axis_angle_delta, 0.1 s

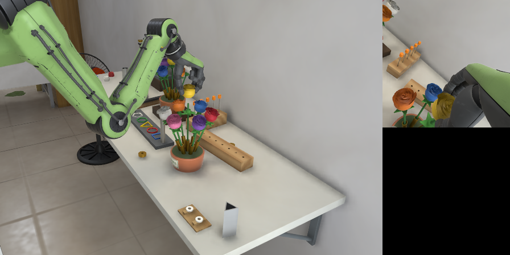R 546 -214 1118, -1 -2 -100, 98 -20 -1, 35, tips 14 22 124, 24 72 125, 6 72 125, -10 43 55. Base. Camera -234 -868 1492, 69 57 -45, 64 -77 2

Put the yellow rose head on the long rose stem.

position: -0.2 -0.2 -0.2; rotation: 0.43 -0.39 -0.81 1.2; gripper: 2.0; thumb: 0.2 2.8 -0.8; index: -0.2 -1.5 -0.4; middle: 0.0 -1.4 -0.5; ring: 0.0 0.0 0.0
